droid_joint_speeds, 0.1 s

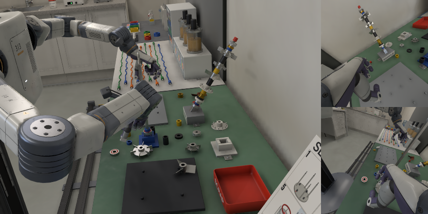R joints 69 48 -84 106 114 -62 -32, 398 -92 104, -39 5 -92, 7 100 2, 22, tips 17 21 107, 17 72 108, 7 44 74, -10 40 66, -21 39 59. L joints 49 79 -60 119 67 -45 40, 497 288 133, -1 -26 -97, -99 16 -3, 26, tips 16 -18 106, 16 -76 108, 7 -43 74, -10 -40 66, -22 -39 59. Torso joints 654. Camera 491 -976 612, 3 90 -43, 99 -8 -9

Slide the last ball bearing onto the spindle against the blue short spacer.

[0.00, 0.00, 0.00, 0.00, 0.00, 0.00, 0.00, 0.77, 0.000, 0.000, 0.000, 0.000, 0.000, 0.000, 0.000, 0.000, 0.000, 0.000, 0.000, 0.000, 0.000, 0.000, 0.000, 0.02, -0.02, -0.01, 0.01, 0.01, -0.06, 0.00, 0.73, 0.000, 0.000, 0.000, 0.000, 0.000, 0.000, 0.000, 0.000, 0.000, 0.000, 0.000, 0.000, 0.000, 0.000, 0.000, 0.000]
